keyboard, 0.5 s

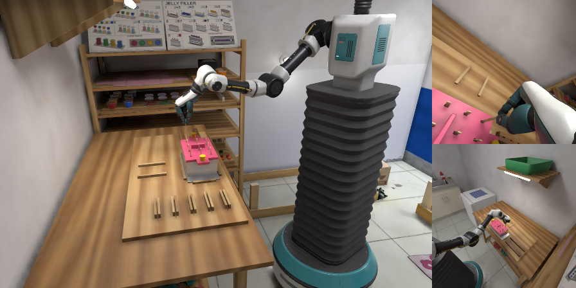R -144 425 1254, 0 100 4, -100 0 -8, 0, tips 15 39 125, 17 51 125, 7 45 63, -10 43 57, -21 40 53. Base. Camera 630, -1 39 92, 100 2 0

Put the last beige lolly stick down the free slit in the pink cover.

> a1 f57 s1
